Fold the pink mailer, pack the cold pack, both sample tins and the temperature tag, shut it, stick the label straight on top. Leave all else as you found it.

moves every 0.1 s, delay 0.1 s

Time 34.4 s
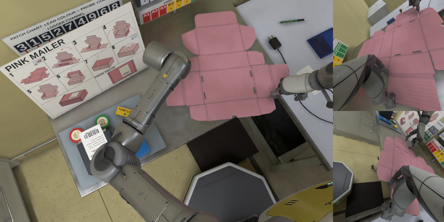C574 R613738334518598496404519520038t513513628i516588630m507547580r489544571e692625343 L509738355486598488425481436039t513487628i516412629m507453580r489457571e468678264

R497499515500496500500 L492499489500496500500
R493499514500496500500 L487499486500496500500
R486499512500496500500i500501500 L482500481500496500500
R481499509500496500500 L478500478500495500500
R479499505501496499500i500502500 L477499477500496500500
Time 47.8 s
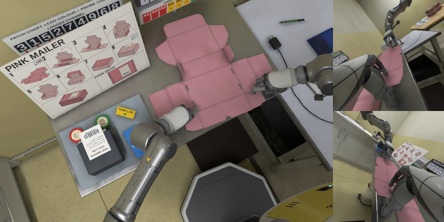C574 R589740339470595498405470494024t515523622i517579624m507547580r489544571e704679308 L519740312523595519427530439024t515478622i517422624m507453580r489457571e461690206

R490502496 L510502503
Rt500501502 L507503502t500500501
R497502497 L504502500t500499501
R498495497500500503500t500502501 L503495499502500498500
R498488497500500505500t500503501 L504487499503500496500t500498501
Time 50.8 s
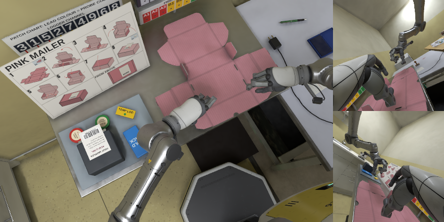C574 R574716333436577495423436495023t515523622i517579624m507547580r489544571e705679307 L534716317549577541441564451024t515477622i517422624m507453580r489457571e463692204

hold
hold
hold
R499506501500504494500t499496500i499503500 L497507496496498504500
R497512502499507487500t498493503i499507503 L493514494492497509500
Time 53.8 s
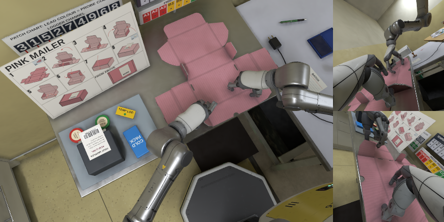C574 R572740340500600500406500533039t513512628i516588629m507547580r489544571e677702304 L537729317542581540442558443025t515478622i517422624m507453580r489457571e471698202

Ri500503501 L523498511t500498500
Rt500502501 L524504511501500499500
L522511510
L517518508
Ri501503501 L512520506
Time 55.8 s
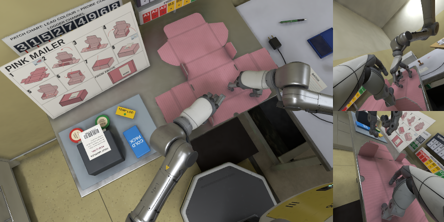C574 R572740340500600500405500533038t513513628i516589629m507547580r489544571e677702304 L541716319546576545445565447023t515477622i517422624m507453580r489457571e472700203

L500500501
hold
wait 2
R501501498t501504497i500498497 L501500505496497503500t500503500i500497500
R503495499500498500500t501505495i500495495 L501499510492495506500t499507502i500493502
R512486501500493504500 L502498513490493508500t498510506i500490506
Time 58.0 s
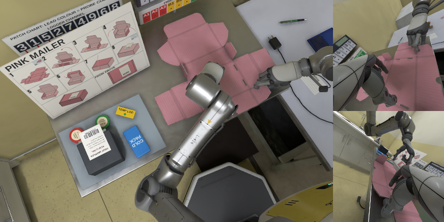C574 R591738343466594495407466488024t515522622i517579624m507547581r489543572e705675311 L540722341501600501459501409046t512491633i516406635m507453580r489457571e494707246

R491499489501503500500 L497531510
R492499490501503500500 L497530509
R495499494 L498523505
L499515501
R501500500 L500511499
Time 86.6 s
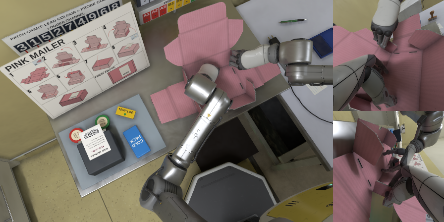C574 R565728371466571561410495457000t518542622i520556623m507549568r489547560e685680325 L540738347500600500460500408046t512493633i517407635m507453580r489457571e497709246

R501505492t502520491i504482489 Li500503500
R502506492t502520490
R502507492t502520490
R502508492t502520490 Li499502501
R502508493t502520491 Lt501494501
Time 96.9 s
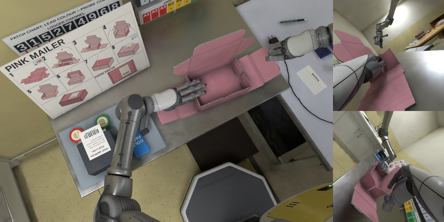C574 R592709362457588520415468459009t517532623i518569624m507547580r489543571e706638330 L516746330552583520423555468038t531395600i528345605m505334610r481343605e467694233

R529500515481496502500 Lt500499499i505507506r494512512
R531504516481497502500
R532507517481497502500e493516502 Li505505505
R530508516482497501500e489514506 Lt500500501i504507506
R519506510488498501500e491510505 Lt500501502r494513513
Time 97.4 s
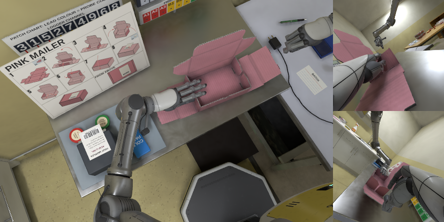C574 R608710368453588490418453467009t517532623i518569624m507547580r489543571e707645327 L516746330551584520423555468037t531393599i529346605m505334610r481342604e467694233

R506503504 Lt499502503i504507507
Lt500501502i503505506
Lt499502502r495513513
Lt499502502i503506506r495514513
Lt499502503i503505506
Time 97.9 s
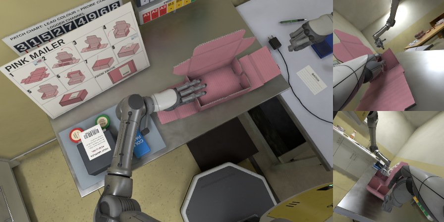C574 R611711370453587483419450470009t517532623i518569624m507547580r489543571e705647328 L516746330551584520423555468038t531394600i529347606m505334610r481343605e467694233

hold
Rt499497503i499505505m500500505r500500501 Li503505505r495513512
Rt497486510i498519511m499502521r500498514 Li503506506
Rt494470512i501531511m498524545r498511542
Rt494465507i506531506m498559548r497542556 Li503505506r494511511
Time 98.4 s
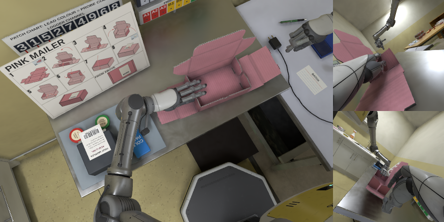C574 R611711370453587483419450470025t514523630i517583633m506546595r489541581e705647329 L516746330551584520423555468039t530395601i529346605m505334610r481345606e467694233

Rt496473500i504521500m499555530r498568542
Ri506511498m502535508r500557516 Li503505506r495512512
Rt499494498m502517500r502525501 Lr495513512
Rr502510498 Lt500501501
Rt500503500i501502499m500497500r501500499
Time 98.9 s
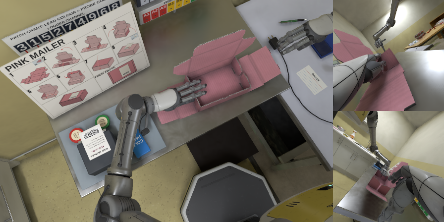C574 R611711370453587483419450470102t509491633i524608636m506610635r488609632e704647329 L516746330551584520423555468040t530396601i529344603m505334610r481344606e467694233

R500501500t501507501i500500499m500489500r500496500 Lr495512512
R501503500499500501500t502510501i500497499m500488500r500491500 Lr495512512
R501504500499500502500t502510501i500495499m500490500r500490500
R501505500499500502500t502510500i500495498m500491500r500490500e498512498 Lr494512512
R501505501500500502500t502510500i500494499m500490500r500490500e498513497 Li503507507
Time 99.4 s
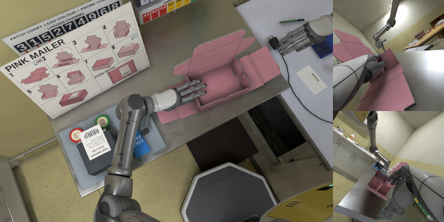C574 R612712370451585482420448470081t511502634i525602636m506597635r489600631e704649328 L516746330551584520423555468040t530396602i529344604m505334610r481344605e467694233

R501505501499500502500t502510500i500492500m500490500r500489500e498513496
R501504500t502510500i500490500m500489500r500489500e498511497 Li503507507
R501504500499500501500t502510500i500490500m500493500r500489500e497508500 Lr495513513
R501504501500500502500t502510500i500490500m500495500r500495500 Li503506507
R500504501500500502500t500502500i500490500m500496500r500495500
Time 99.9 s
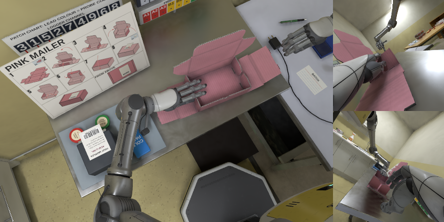C574 R613715370449584481422445471051t513518634i524588635m506582635r489583631e704654327 L516746330551584520423555468039t530396602i529346605m505334610r481343604e467694233

R500505500499500502500t500502500i500495500 Li503506506r495514513
R501505500t500502500i500495500r500497500e496511499 Lt500500499
R499510500499500501500t500506499m500498499e495517496 Lr495513513
R498515500500500501500t500500499i500499500m501500500e493518496 Li503506506
R497518498500500501500t500500501i500499500 Lt500501502i503505506
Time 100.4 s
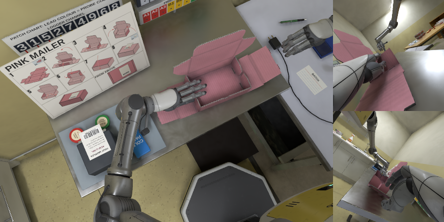C574 R614719371446582480423442472038t514524634i524579635m506578635r489579631e702659325 L516747330551584520423555468040t530396601i529346605m505334610r481343605e467694233

R497518499500500501500t500499501 Lt499502503
R496519499499500501500 Lt500501501r495513513
R496519499 Lt500498498
R497518499500500501500 Lt500498498
R496517498500500501500
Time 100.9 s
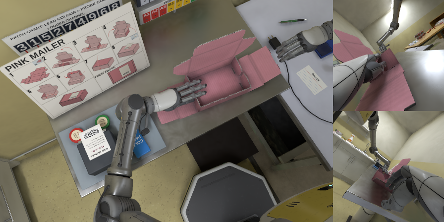C574 R612728370444580479425440472040t514523634i524578635m507579635r489579631e698667325 L516746330551584520423555468041t530397602i529345604m505334610r481343604e467694233

R487512495499500502500 Lt500498498r495514513
R475505490499500503500e491509501
R470497488499500503500e495505500
R469491487499500502500m499503501e497503501
R470486487e499499502 Lt500498498
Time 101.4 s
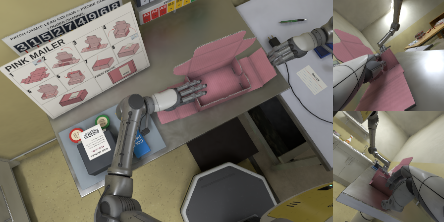C574 R603731367440577478428436473039t514523634i524578635m507577635r489579631e694672324 L517746330551584520423555468040t530396602i529345604m505334610r481345607e468694233

R471482488m499503501e500495503
R472482489e499495504
R472484489m500501500e497497505 Lt501498497i504507508
R471487488e495498505
R470489488e493500505 Lt500499499
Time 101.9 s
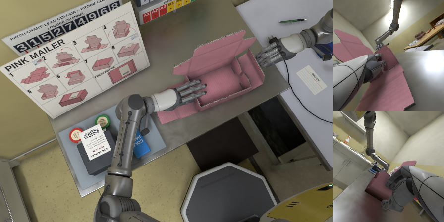C574 R589723361440577477428436473040t514523634i524578635m506580636r489579631e694670326 L516746330551584520423555468040t531395600i529344603m505334610r481345606e467694233

R468493487m500499500e490502506
R468499487i501502500e488505506 Lr494511511
R470506487e485509505 Lt500501501i504509509
R473511489500500501500e484512502 Lr494511511
R484508493499500505500 Li504508508
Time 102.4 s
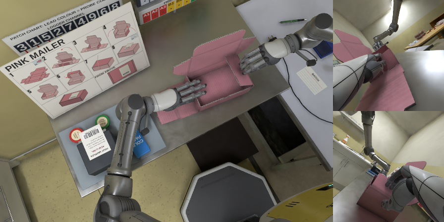C574 R572723354440577477428436473040t514523634i525579635m506579635r489579631e687673329 L516746330551584520423555468038t531395600i529346605m505334610r481343605e467694233

R495501498497501509500
R502498501496501511500i500499500
R503496502496500511500m501500500
R503496502496500511500m501500500 Lt500501501i504506506r494512512
R503496501496500511500e491523485
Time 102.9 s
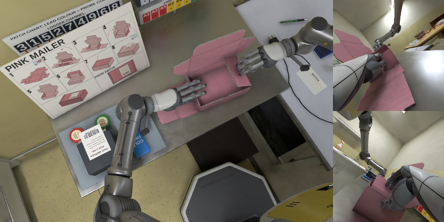C574 R572722353429565473439424477039t514523634i525578635m507578635r489579631e684681325 L516746330551584520423555468038t531395600i529346605m505334610r481343605e467694233

R502498501497500507500e492519487
Ri499501500 Lt500502502r494513513
hold
Rm499500500 Lt500501501
Rt500503500i500499500m499499500r500498500 Lr494514513
R500501500t501506500i500495500m500495500r500495500
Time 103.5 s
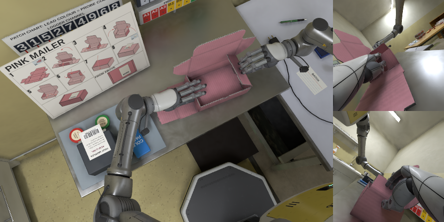C574 R572721354423558471446418480040t514523634i524579635m507578635r489579631e682687320 L516746330551584520423555468039t530395601i529346605m505334610r481343604e467694233

R502502501t501509500i500492500m500492500r500492500 Li504505506
R503503501t502510500i500489500m500490500r500490500
R503503501t501505500i500490500m500495500r500495500 Li504505506r494512512
R503504501t501504500i500495500m500495500r500495500
R503504501500500500500t500502499i500498499m500499500r500496500 Lr494512512
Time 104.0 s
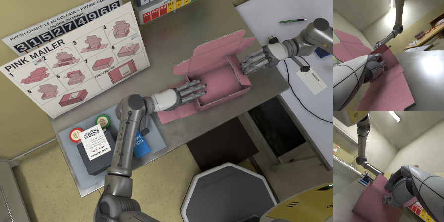C574 R574722354423558471446418480018t516534635i525568636m506568635r489569631e682687320 L516746330551584520423555468040t530395601i529344603m505334610r481344605e467694233

Rt501511497i499494498m500497499r500497500 Li504506507
Rt502518494i499489497m500495498 Li504507508
Rt502520493i499488496m500494498 Lt500499500
R499501500t500512495i499492497 Li504508509
R499506500t499503499i499496499
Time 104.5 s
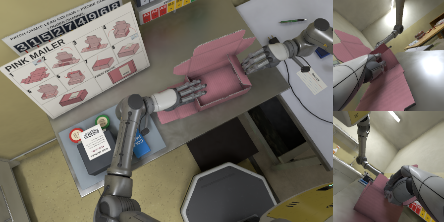C574 R575722354423557471446418480000t519550630i524561633m506562633r489565631e682687319 L516746330551583520423555468040t530395601i529343603m505334610r481343605e467694233

R499512500t497486505i501504502m500504502 Lt500501500
R497515499m500504502 Li504508508r494513512
R495516498i501501501
R492516497m500500502 Li504508507
R491517496 Lt500499500
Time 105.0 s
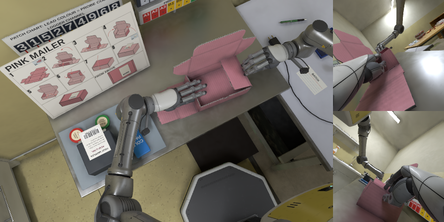C574 R575725355422556472447417480015t516537634i525568636m507568634r489565631e680689319 L517746330551584520423555468040t530396601i529346605m505334610r481345606e468694233

R491516496i499496499e493503501 Li505506506
R492516496i499494498m500495502e494502502 Lt500498499i504504505
Ri499493498r500498500 Lt500500499r495511511
R492516496i499492498m499494502 Lt500501500i504505506
Ri499491498m499493502 Lt500502501
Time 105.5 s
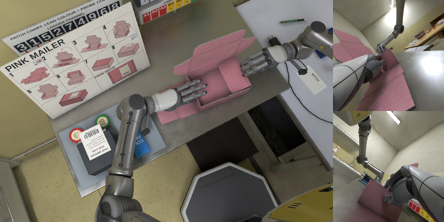C574 R575726355421555472449417480017t516536634i526570636m507569635r489567632e679690319 L517746330551584520423555468039t531395600i529345604m505334610r480344605e468694233

Ri499490498m499492502r500497499 Lt500501500
Ri499489497m500491502 Lt500501500
Ri498488497m500491502r500497499 Lt500500501
Rt500498500i498490497m500493502r500499499 Lt500498499i504507508r496512511
R490515496502500489500t499495500i498494497m499497502r500504499 Lt500501502i504508508
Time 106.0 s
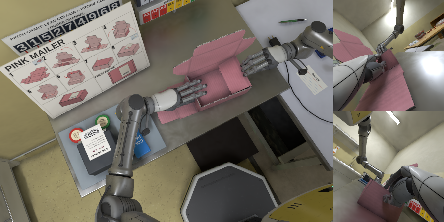C574 R575726355421555472449416480015t516536635i525568636m507567635r489565631e679690319 L517746330551584519423555467041t530396601i529344604m505334610r480344605e468694233

R488513495505500482500t499492500i499498497m499502502 Lt500499499i504507508r496511511
R486512495506499479500t499493500i499499497m499503502r500508500 Li504507507
R486512495506499478500i499500498m500504504r500506501 Li504507507
R486512495506500478500i500501499m500506506e505470523 Lr497510511
R487512495507500479500i500502500m500509508 Li504507507r497511511
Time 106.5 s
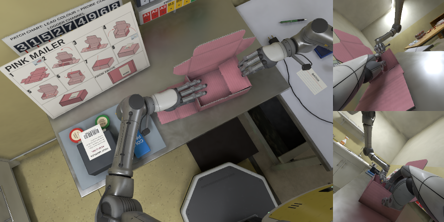C574 R573726354438575478430434473023t515528635i524568633m506565629r489574631e684681324 L517746330551584519423555467039t530395601i529346605m505334610r480343605e468694233

R489513496507500479500i500504502m500512511 Lr497511511
R490513496506500479500i501504502m500516512 Lr497511511
R490514497506500479500m500519514 Lr497511511
R491515497506500479500m500522514
R492515497506500480500m500526515e480473523
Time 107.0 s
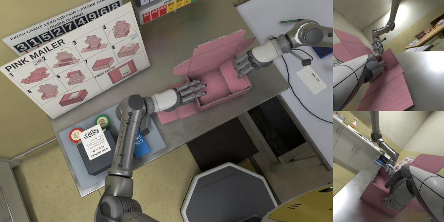C574 R571725353466594489413465467022t515528634i525573635m506558626r489574631e685662337 L516746330551584519423555467039t530395601i529346605m505334610r481344605e468694233

R493516498505500480500
R494516498505500480500m500530515
R495516499505500481500m500532516 Li504506506
R497515500503500487500m500534516
Rm500537516
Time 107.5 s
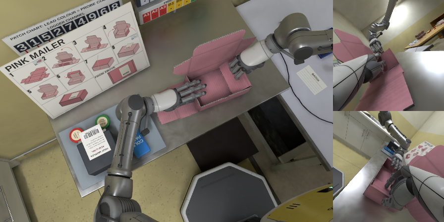C574 R570725353497600500406497465020t515528634i525573635m506555624r489574631e676649347 L516746330551584519423555467039t530395601i529346605m505334610r481343605e467694233

Rm500539516 Li504505506
Rm500542516
R500515501t501503500m501535516r500499500
R500519500t501507500i500497501m501521513r500495500 Li504506507
R500523500t501507500i500496500m501517511
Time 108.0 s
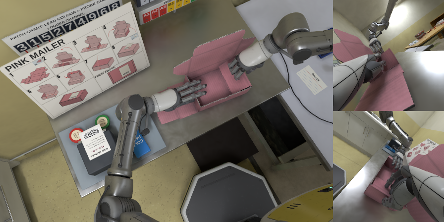C574 R570725353499600501406499465019t515529634i525573635m506556625r489574631e674649347 L516746330551584519423555467040t531395601i529344604m505334610r481343605e467694233

R501526501t501506500i499500500m501517512r500495500 Lr496512511
R503527501t501505498i500498499m501517513r500496500 Lt500500501i504508508
R505528502t501511497i500496499m501517515 Li504508509
R507528503t501513497i500495499 Lt500501501i504507508r496509509
R500501503500500500500t501514497r500499500 L500502503500500500500i504507507
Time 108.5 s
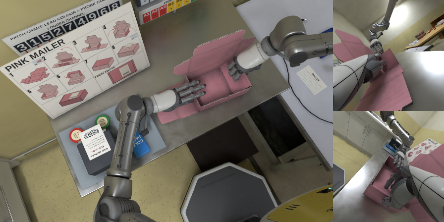C574 R569727352499600502407499464014t515530635i525568635m506552615r489567631e673651347 L516746330551584519423555467040t530395601i529344604m505334610r481346607e467694233

Rt502515496i499497499r500498500 Lt500502502
Rt502515496i499496499m501516517 Lt500500499r496507507
Rt501512497i500499500m500504504 Lt500499499r496505505
Rt500509498i500497500r500498499 Li501503503
R499502497499500500500t500510497i500496499m500498499r500497499 Lr496504505
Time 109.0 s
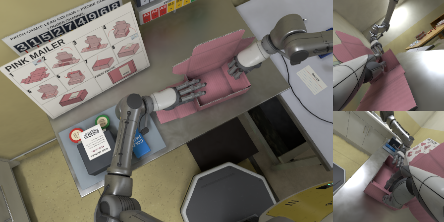C574 R569727354498600502407499464017t516535634i525567634m507569635r489566632e674650347 L516746331553583521424556469039t530397602i531349608m505334610r480348610e468695233

Rt501512497i499495499r500497499 Lt500498498i500502502r497504504
R500503498t501514496i499495498m500498499 Li500501501
Rt501514496m500498500 Lt500499499r497506507
R499504498t500506498i500498499m500499500r500499500 Lt500501500i500498499r497505505
R499506497499500499500t500499500i501500500m500501500r500501500 Lt500501500i500498498r498504504
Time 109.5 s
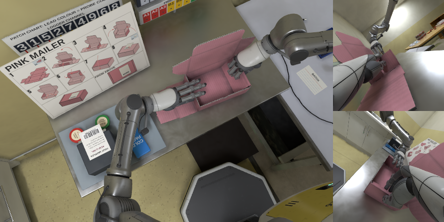C574 R569727354498600502407499464016t516535634i524566634m507568634r489565631e674650347 L516745331552583521424556469038t530396601i530349608m505334610r480345608e467694232

R499508496498501499500t500499500i500501500 Lt500499499i501499499
R500508496498501499500i500502501m500502500 Lt500499500i501500500
R500506498t500500499i500502500m500502500r500501500 Li501501501r499504504
R501505499499500499500t500500499i500502500m500503500r500502500 Li500501501r499504503
Rt500499499i500503500m500503500r500504500
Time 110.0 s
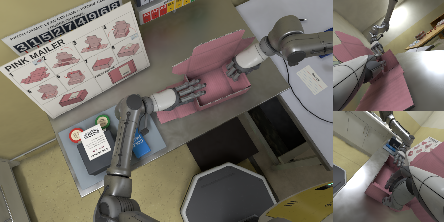C574 R568729353499600500406499465023t515530634i524568634m507570634r488567631e673651347 L516746331552583521424556468039t530395601i529345604m505334610r480345607e468694232

R501502499i500503500 Li500501501
Rt500499500i500505501m500502501 L500502499i501502502r499504503
R501503499m500502501
R502507499t500506499i500498500m500500501
R502510499t500507499 Li500502502r499502502
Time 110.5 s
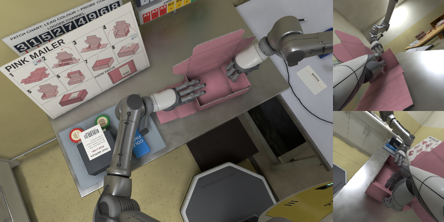C574 R568730353500600499406500465029t515529633i524574635m507574635r488571631e672652347 L516746331552583520423556468039t531395601i529345604m505334610r480348608e467694232

R502511499 Lr499501502
R502510499t500505499m500498499r500498500 Li500502502
R503508500t500506499i500498500m500497499 Li500502503r500501502
R503507500t500506499i500497500 Li500501502
R503507500t500506499i500496500r500497499 Lr500501502
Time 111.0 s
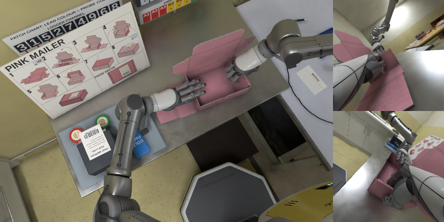C574 R569734353500600499406499465022t516534633i525571635m507572634r488571631e672654346 L516746331552583520423556468039t531395601i529345605m505334610r481346607e467694232

R503507500t500508498i499495499m500497500 Lr499501501
Rt500509498i499494499 Lr499500500
R503506500t500511497i499493498m500496499 Lr499500500
Rt500512497
R504506501498500503500t500513496i499492498
R506507501496499509500t500514496 Li501503503r500501501
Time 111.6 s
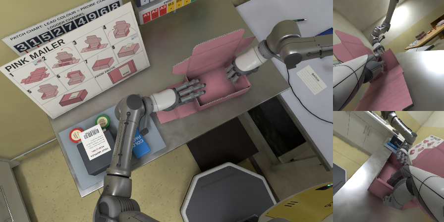C574 R569734353499600499406499465021t516534633i524570635m507571634r488570631e673655346 L516746330552583520424556468040t530395601i529344604m505334610r481343605e467694233

R507507502494498514500t500515496i499491498m499496499
R507507502494498515500t500515495i499490497m499495499 L501502500
R505506501495499512500t500515496i499489497m500494499r500496499 Lr500501502
Rt499515495i499487496m500493498r500495499 Li500502503
R501505499500500498500t499515495m500492497e495498503 L500502499499500501500
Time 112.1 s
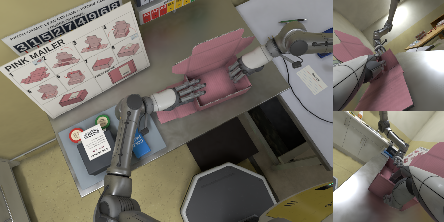C574 R570735353478597491410477463018t517537632i524572635m506572635r488572631e679659342 L516746331552583520424556468039t530395601i529345605m505334610r481343604e468694233

R500505499503500492500t499515495i499485495m500491497r500494498
R499506499505500488500t499516494r501493498 Li500503503
R499507498505500486500t499518494i498484495
R499508499505500486500t499520493r500495499 Lr500503503
R500509499505500486500t502524491r500498500
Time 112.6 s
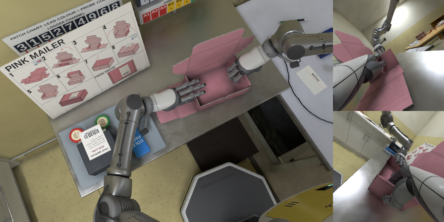C574 R570735353491599496408490462018t516536633i525570634m507570634r489570630e674654345 L516746330552583520424556468039t530395601i529346605m505334610r481342604e468694233

R501509500504501489500t502525490
Rt502525490r500498500 Lr499502503
Rt502526490
Rt503526490
Rt503526490 Lr499502503
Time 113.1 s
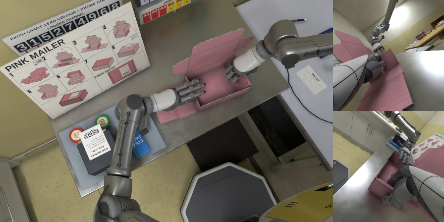C574 R569735353503600501407503462019t516534633i524568634m507570634r489569631e670652348 L516746330552583520424556468039t530395601i529346605m505334610r481342603e468694233

Rt503526490 Lr500503504
Rt503526490 Lr500504504
R505509501499499502500t503526490 Lt500501500i500501502r500505505
R506509501496499509500t503526490 Lr500503503
R507508502493500514500t502526490 Lt500501501r500503503
R507507502493500516500t502526490r500497499 L501502500t500500501
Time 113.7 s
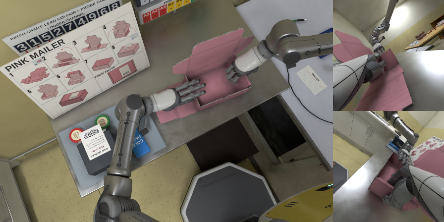C574 R570735353494600497408493461018t516535633i524569634m507570634r489569631e674654346 L516746331552583520424556468041t530396601i529343603m505334610r481344605e468694233

R507507501493500516500t502524491 Li500504504
R506506501493500516500t502523491 Lr499502502
R504505500494501513500t502521492m499492497 Li500503504
R501504499t501519493i499484495m499492497 Lt500501501
R499503498501500498500t501517494r500494498e495495505 Lt500500499
